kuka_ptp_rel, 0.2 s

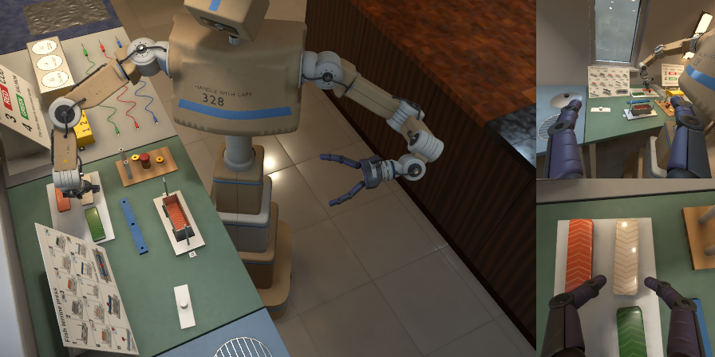R joints 67 53 -126 66 -63 5 -4, 186 -561 58, -43 -17 -88, -37 93 0, 55, tips 0 -36 146, 0 35 146. L joints 15 63 8 96 -78 51 136, 348 302 449, 17 -98 -14, -96 -20 19, 126, tips 0 75 146, 0 -74 147. Torso joints 725. Base. Camera 1225 161 1528, -62 -2 -78, -7 100 3

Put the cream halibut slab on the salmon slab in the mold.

R: PTP_REL {A1 -1.20, A2 -0.55, A3 0.06, A4 -0.87, A5 0.94, A6 0.11, A7 0.05}
R: GRIP(55.9)
